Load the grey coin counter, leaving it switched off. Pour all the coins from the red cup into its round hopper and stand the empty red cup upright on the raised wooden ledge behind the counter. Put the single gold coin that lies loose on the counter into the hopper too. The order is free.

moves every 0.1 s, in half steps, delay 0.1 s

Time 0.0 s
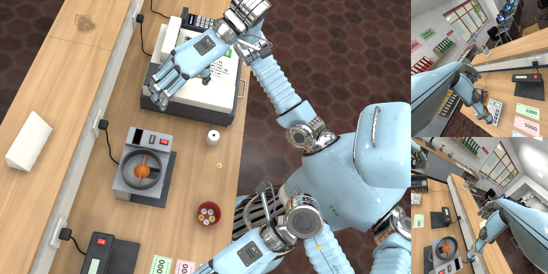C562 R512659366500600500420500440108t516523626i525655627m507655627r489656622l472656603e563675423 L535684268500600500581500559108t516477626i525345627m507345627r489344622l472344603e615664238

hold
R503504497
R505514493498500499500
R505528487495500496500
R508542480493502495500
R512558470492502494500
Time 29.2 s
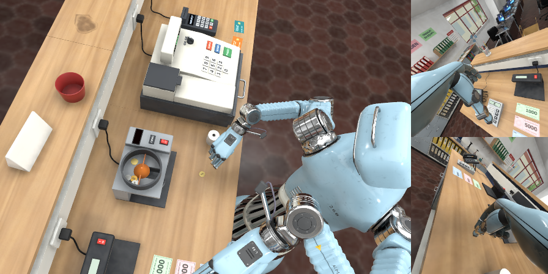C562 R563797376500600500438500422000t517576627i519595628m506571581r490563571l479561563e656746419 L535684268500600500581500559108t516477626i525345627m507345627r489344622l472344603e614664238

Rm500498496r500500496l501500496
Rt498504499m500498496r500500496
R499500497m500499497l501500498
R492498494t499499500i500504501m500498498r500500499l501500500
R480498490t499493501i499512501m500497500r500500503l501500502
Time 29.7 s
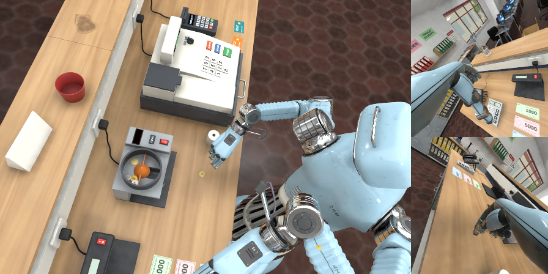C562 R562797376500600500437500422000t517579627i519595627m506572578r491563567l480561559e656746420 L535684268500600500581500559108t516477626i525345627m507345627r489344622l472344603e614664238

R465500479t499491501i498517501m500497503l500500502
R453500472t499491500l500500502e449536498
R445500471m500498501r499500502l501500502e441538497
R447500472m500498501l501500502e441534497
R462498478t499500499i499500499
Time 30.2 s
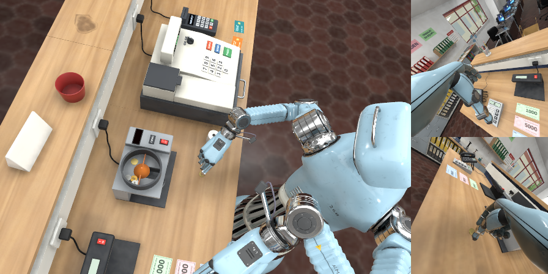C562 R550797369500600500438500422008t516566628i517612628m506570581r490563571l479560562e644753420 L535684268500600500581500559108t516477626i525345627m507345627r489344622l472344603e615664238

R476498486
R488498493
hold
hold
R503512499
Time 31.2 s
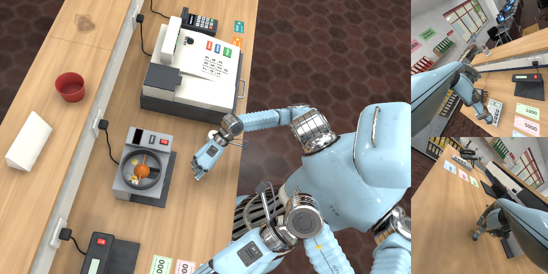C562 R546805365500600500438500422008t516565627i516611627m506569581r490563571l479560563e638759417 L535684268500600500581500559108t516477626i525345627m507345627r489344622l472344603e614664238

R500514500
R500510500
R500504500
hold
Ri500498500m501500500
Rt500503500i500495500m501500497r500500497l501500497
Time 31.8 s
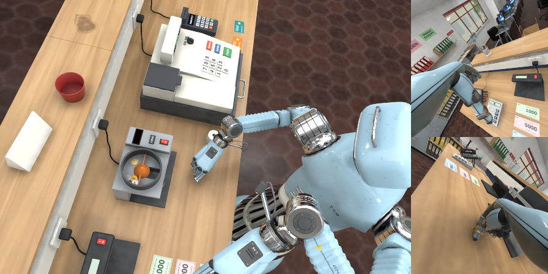C562 R546807365500600499438499422008t516565627i517611627m506569581r490563571l479560563e639759417 L535684268500600500581500559108t516477626i525345627m507345627r489344622l472344603e614664238

Rt501505499i501492499m501499496r500500496l501500496
Rt500507499i501494500m501499496r500500496
Rt500510498i501490499m501499496r500500496l501500496
Rt500514497i502485497m500499496r500500496
Rt499511498i501488498r500500496l501500497
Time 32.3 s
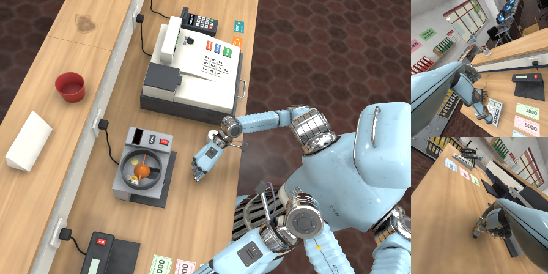C562 R546807365500600499438499422000t518572626i517602626m507569579r491562566l479561557e639759416 L535684268500600500581500559108t516477626i525345627m507345627r489344622l472344603e615664238

Ri501492498m500499496r500500496l501500497
R500500500l500500497
R500500500t498506498i501492499m501499496r499501497l500501497
Rt499511496i502488498m501499496
Ri502487497r499501498l500501498
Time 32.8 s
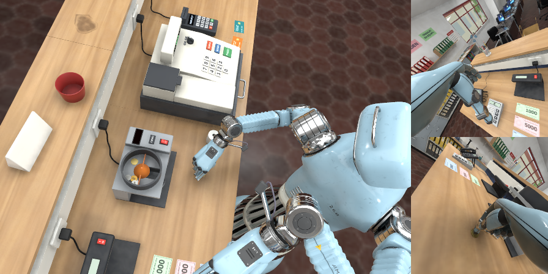C562 R546807365500600500438500422000t519581625i519593625m506567578r491562561l479561553e638759417 L535684268500600500581500559108t516477626i525345627m507345627r489344622l472344603e614664238

Rt497501501i499501503m501502504r500501511l501499510
Rt497496502
Rt497493501r500501509
R500504500t498498500
R500500500t498504499i500497500m500501501
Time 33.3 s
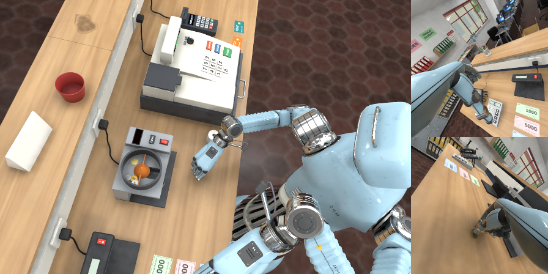C562 R546807365500600500438500422000t518577627i518594627m507568580r490563571l479561562e638759417 L535684268500600500581500559108t516477626i525345627m507345627r489344622l472344603e614664238

Rt499512496i502491497m500500498r500500497l501500497
Rt499515494i503485494m500499496r500500496
Rt499514494i503483493m500499496r500500496l501500496
Rm501499496r500500496l501500496
Rm501499496r500500496
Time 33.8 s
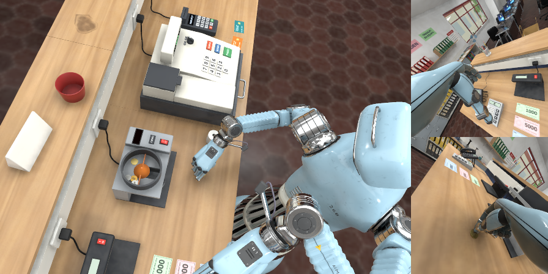C562 R546807365500600500438500422000t519583625i520593627m506566580r491563567l479561559e638759417 L535684268500600500581500559108t516477626i525345627m507345627r489344622l472344603e614664238

R500498500m501499496r500500496l501500497
R500494500m501499496r499500496l500500497
R499488502t499511495i501485494m501499497r499500498l500500498
R499480502t498502499i499496498m501501498r500500503l501500502
R499476502t497493501i495511500m500502501r500501505l502498505
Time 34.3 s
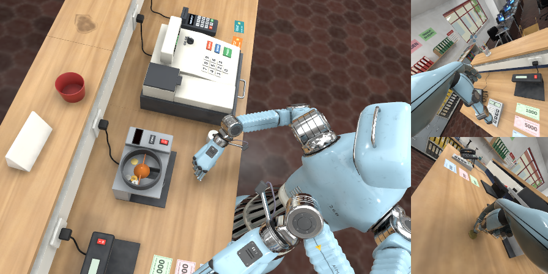C562 R546805366500600500438500422000t520583625i523593627m507565580r490562562l479561554e638759417 L535684268500600500581500559108t516477626i525345627m507345627r489344622l472344603e614664238

R499476502t497486501i494518500r500500504l501500507
R499478502r500500503
R500484500t497489501m501503500r500500503l500501503
R500490500t498495500
Rt499496500m500501501r500500503
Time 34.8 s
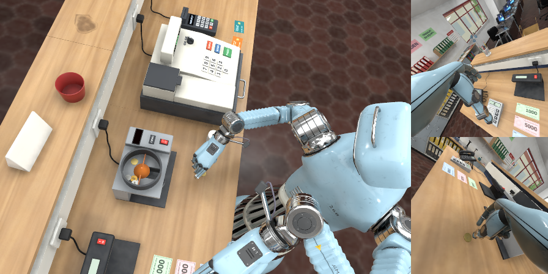C562 R546799366500600500438500422004t517569627i517610627m507568581r491563569l479561562e637757419 L535684268500600500581500559108t516477626i525345627m507345627r489344622l472344603e614664238

Rt500499500
Rt500500498
Rt500504498
R502504501t499501499i499502500
R504512500
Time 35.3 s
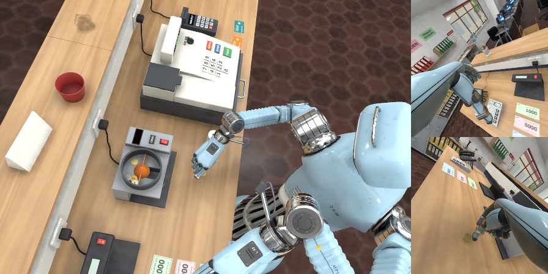C562 R546799366500600500438500422009t517565627i517611627m507570582r491563571l479561562e637757420 L535684268500600500581500559108t516477626i525345627m507345627r489344622l472344603e614664238

R508520501
R510526502
R508528501
R504524502
R502516501
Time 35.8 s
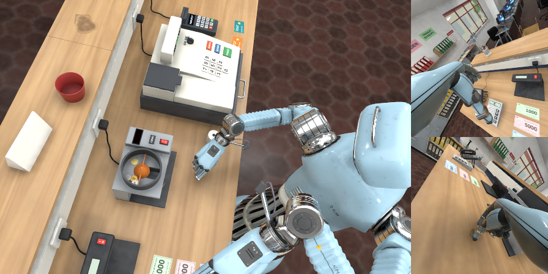C562 R548806366500600500438500422010t517564627i516613627m507570582r491563571l479561562e640757418 L535684268500600500581500559108t516477626i525345627m507345627r489344622l472344603e614664238

R500510500
R500506500
Rt500500499i500501501
Rt500500499
Rt500499500
Ri500502501
Rt499502500i500498501
Rt499505502i500495501
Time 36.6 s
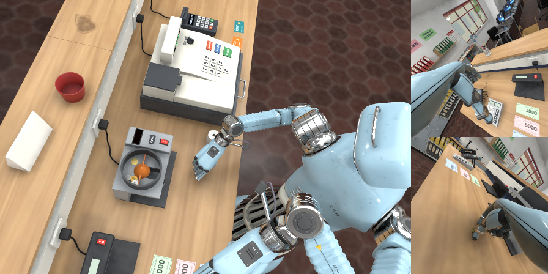C562 R547807366500600499438499422009t517565627i516612627m507569582r491563571l479561562e640758418 L535684268500600500581500559108t516477626i525345627m507345627r489344622l472344603e614664238

hold
Rt499506499i500495500
Ri500495500
R500506500t499513497i501495500
Rt499502499i501495500
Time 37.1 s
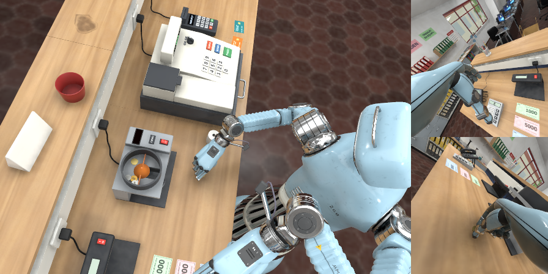C562 R547807366500600499438499422000t517572627i516608627m507569582r491563571l479561562e640758418 L535684268500600500581500559108t516477626i525345627m507345627r489344622l472344603e614664238

Rt499498501
Rt498493501i500495500
hold
Ri499499500
Rt498500500i500497499m501501498r499500499
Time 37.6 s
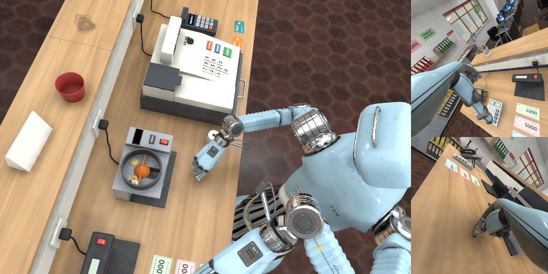C562 R547807366500600499438499422000t518573627i517604627m506568582r491563571l479561562e640758418 L535684268500600500581500559108t516477626i525345627m507345627r489344622l472344603e614664238

Rt499505499i502489498m501500497r499500497l501500497
Rt499510496i502485497m500499496r500500496
Rt499509495i502487497m500499496r500500496l501500496
Rm500499496r500500496l501500496
Rm501499496r500500496
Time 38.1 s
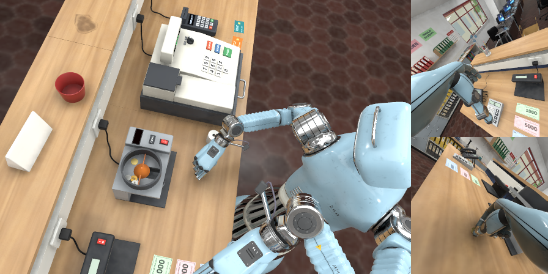C562 R547807366500600500438500422000t518575626i517600627m507568581r491562568l479561559e640758418 L535684268500600500581500559108t516477626i525345627m507345627r489344622l472344603e614664238

Rm501499496r500500496l501500497
Rm500499496r499500496l500500497
hold
Rm500499496r499501497l500500497
hold
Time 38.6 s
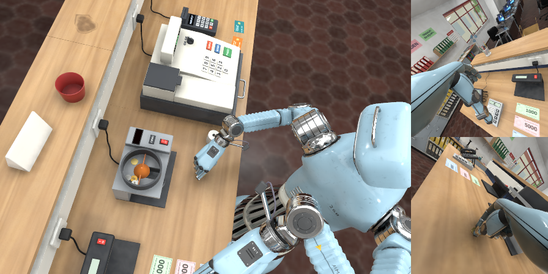C562 R547807366500600499437499422000t517574626i517599627m507568576r490562561l479561554e640758418 L535684268500600500581500559108t516477626i525345627m507345627r489344622l472344603e614664238

R502502501m500499496r500501498l500501497
Rm500499496r500502498
hold
Rm500500496r499502499
hold
R502500501m501500496
hold
Rt500508497m500500497
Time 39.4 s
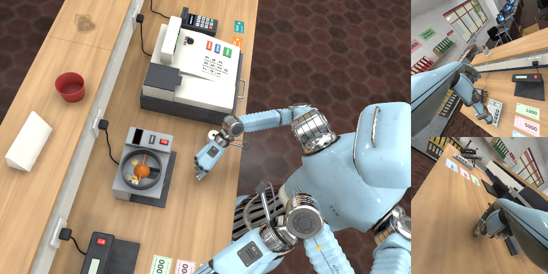C562 R548807366500600500438500422000t517574626i517599627m507568569r490564558l478562551e640758418 L535684268500600500581500559108t516477626i525345627m507345627r489344622l472344603e614664238

R500500500t500505499i501494499
R500498500t499503499i500497499
R500494500m500500498
R500490500
R496476498e496502500
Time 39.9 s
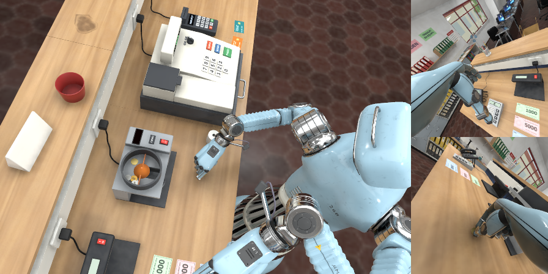C562 R548806366500600500438500422000t517574626i517599627m507569567r490564558l478562551e640758418 L535684268500600500581500559108t516477626i525345627m507345627r489344622l472344603e614664238

R492462499
R490460498
R490468498
R494480500
hold
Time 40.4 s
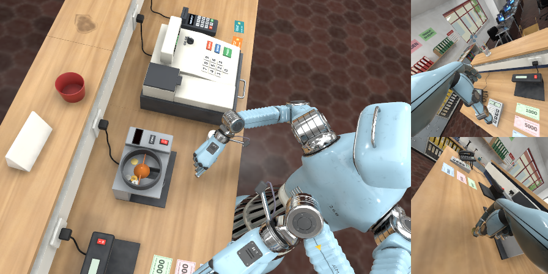C562 R545798366500600500438500422000t517574626i517599627m507569567r490564558l478562551e637757420 L535684268500600500581500559108t516477626i525345627m507345627r489344622l472344603e614664238

hold
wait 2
R494488500502500501500
R487474499503500503500
R477456497503500503500
R468440498504500506500
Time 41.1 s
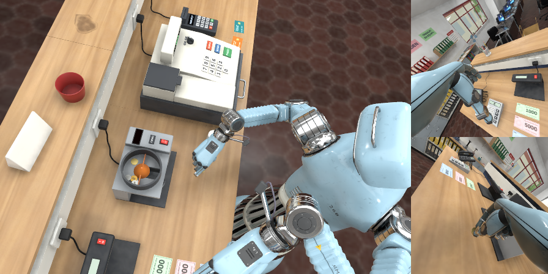C562 R544794366499600501438500422000t517574626i517599627m507569567r490564558l478562551e635757421 L535684268500600500581500559108t516477626i525345627m507345627r489344622l472344603e614664238

R460424498506498507500t500503499
R454412496507498509500e424492521
R450408495507500509500
R450408495507500509500t500504499i501495499
R444416494507498509500t500503499i501497500
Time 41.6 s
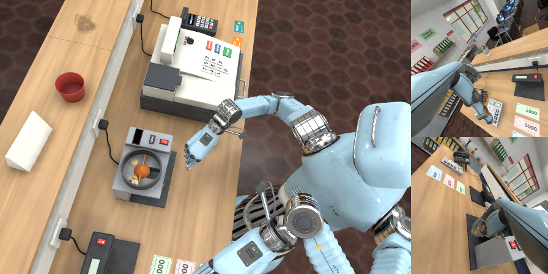C562 R532773366492599506438500421000t517574626i517599627m507569567r490564558l478562551e617754427 L535684268500600500581500559108t516477626i525345627m507345627r489344622l472344603e614664238

R436428493507498509500
R426444491507498509500t500504499i500496499
R416458489507500509500t500505499i500495499
R408472486506500511500t500506498i501494498
R403482484508498512500t500507497i501493498
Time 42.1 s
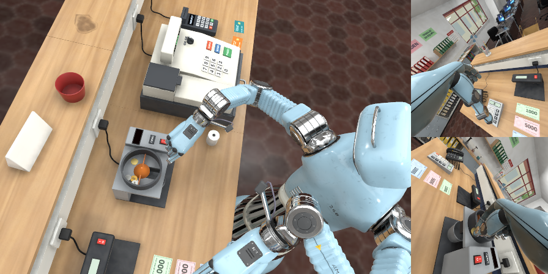C562 R512754364484598513439501421000t517574626i517599627m507569567r490564558l478562551e590745429 L535684268500600500581500559108t516477626i525345627m507345627r489344622l472344603e615664238

R401488483508498512500t500508497i501492498e428484470
R407494485506500511500t500509497i502491497
R421508487504500510500
R437524489505500509500
R457540493
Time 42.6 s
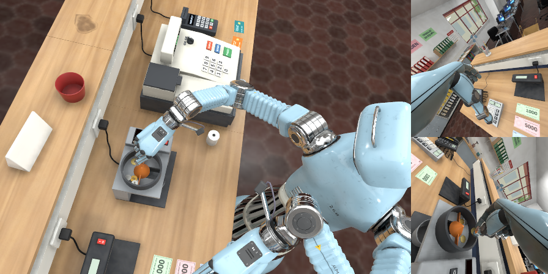C562 R486752360475595519440501420000t517574626i518599627m507569566r490564558l478562551e571740422 L535684268500600500581500559108t516477626i525345627m507345627r489344622l472344603e615664238

R476550496500498504500
R488554497
R494550500
R498540499
R502532501t500506498i500494499
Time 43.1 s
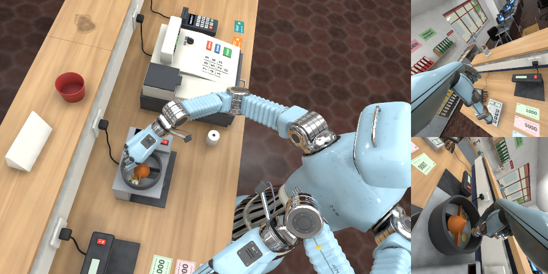C562 R478764359473594520441500420000t517574626i518599627m507569566r490564558l478562551e570744418 L535684268500600500581500559108t516477626i525345627m507345627r489344622l472344603e614664238

R503522499t500503499i500497499r500501499
R503512499
hold
R500502500
R500500500
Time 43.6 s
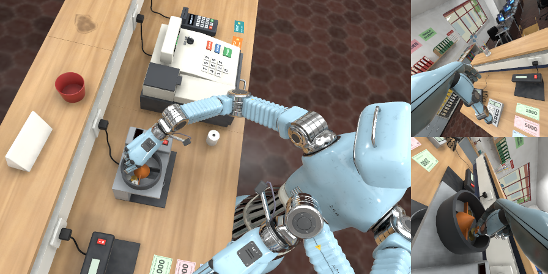C562 R478769359473594520441500420000t517574626i517599627m507569566r490565557l478562551e572747418 L535684268500600500581500559108t516477626i525345627m507345627r489344622l472344603e614664238

hold
Rt499503499m500499500r500500501
Rt500502500i500501500m500500502r500500502l501500502
Rt500501501i499506500m500499508r500498509l502499507
Rt500500501i499509500m500500512r500499508l501499507
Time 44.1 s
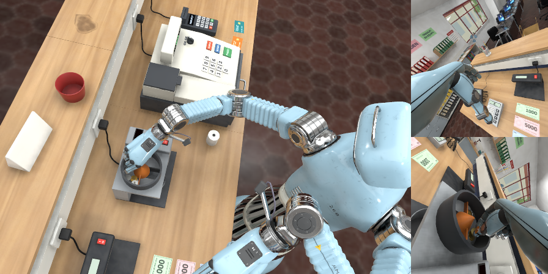C562 R478769359472594520441500420000t517574627i517599627m507569568r490565559l478562552e572747418 L535684268500600500581500559108t516477626i525345627m507345627r489344622l472344603e615664238

Rm500500507l501499508
Rt499497501r500500503
R500496500m500501503r500500503l501499504
R500488500r500500503l501500502
R502474501r500500503
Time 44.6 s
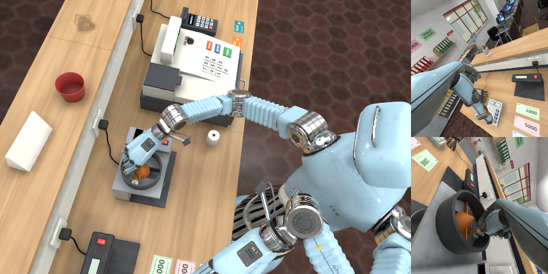C562 R478769359472594520441500420002t517570629i516608627m507570576r491563568l479560562e572746418 L535684268500600500581500559108t516477626i525345627m507345627r489344622l472344603e615664238

R502454501m500500502
R504436502499502497500t499497499i500506500r500500502
R506426511496500494500t500491500i500514501
R512424524492500488500t500491499e484466513
R521424539486500481500t500492500m500498504
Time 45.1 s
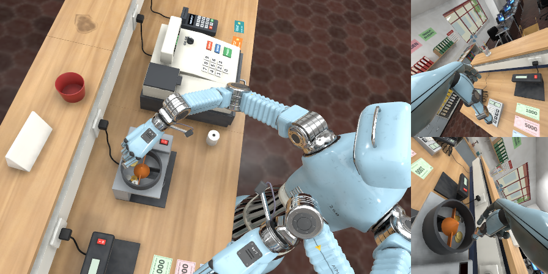C562 R479753361475595518440500420014t517564629i516618628m507571578r491563571l479560563e568740420 L535684268500600500581500559108t516477626i525345627m507345627r489344622l472344603e615664238

R525424549482500475500t500497499m500499502
R527430555483500473500t499498499
R526438552484500476500m501499501
R519454538486500481500
R512470522492500488500
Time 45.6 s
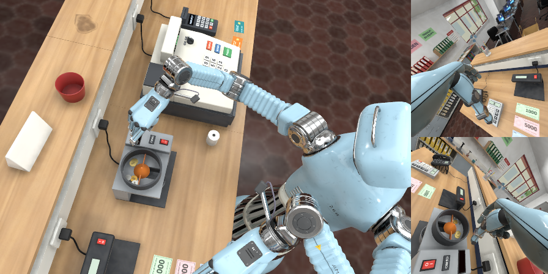C562 R487734373495600503440499420024t517556628i516622628m507570581r491563571l479560563e566730425 L535684268500600500581500559108t516477626i525345627m507345627r489344622l472344603e614664238

R506486511497500492500m500499501
hold
hold
hold
hold
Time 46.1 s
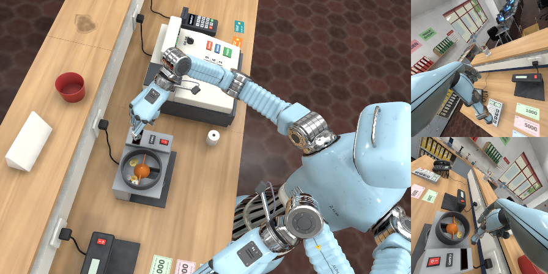C562 R488732375500600500441500420024t517555628i516622628m507570581r491563571l479560563e566728425 L535684268500600500581500559108t516477626i525345627m507345627r489344622l472344603e614664238

hold
hold
hold
hold
hold
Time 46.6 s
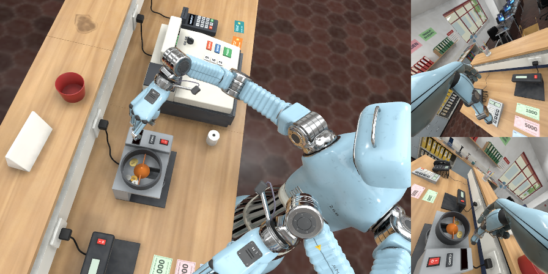C562 R488732375500600500441500420024t517555628i516622628m507570581r491563571l479560563e566728425 L535684268500600500581500559108t516477626i525345627m507345627r489344622l472344603e615664238

done
